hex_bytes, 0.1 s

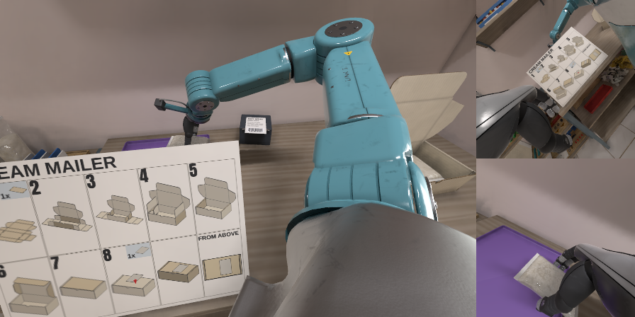R -153 358 508, -28 96 -10, -6 8 99, 65, tips 15 7 124, 22 88 125, 4 87 125. L -346 260 -175, 1 99 14, 0 14 -99, 49, tips 15 -15 124, 21 -79 125, 4 -79 126. Base. Head -62 40. Camera 460, 0 64 77, 100 0 0

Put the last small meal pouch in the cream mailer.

7857D97AB83F83E8477968008008008008008008008008008008008008008008007C8800800800800800800800800800800800800800800
